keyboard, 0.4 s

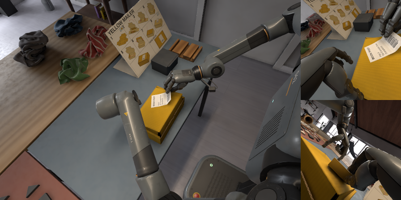R 17 667 488, -61 79 -6, -79 -61 -8, 0, tips 17 34 123, 23 47 123, 6 47 125, -14 43 56. L -128 683 392, 30 95 -8, 19 -14 -97, 54, tips 17 4 123, 28 -91 125, 6 -44 75, -13 -40 67. Base. Camera 794, -8 83 55, 100 10 0

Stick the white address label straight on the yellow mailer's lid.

L> d21 r29 s1 q1 x8 index -1 16 0
